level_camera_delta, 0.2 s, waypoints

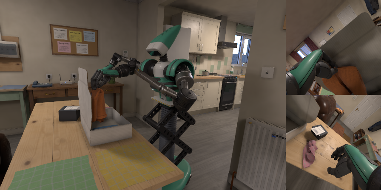R -301 164 1316, 1 100 1, -89 1 -46, 34, tips 15 22 125, 21 71 125, 4 71 125, -12 71 122, -27 73 110. L -241 135 792, -50 82 -27, 73 57 38, 0, tips 15 -37 125, 22 -49 125, 8 -50 126, -12 -47 122, -27 -49 109. Base. Camera 1205, 1 21 98, 100 -3 0

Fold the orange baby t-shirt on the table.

R500500500500500500499t500499499i500501500l500500500 L495513497498500503500t506462479i497521490m496512493r500500500l500500500 B500500500
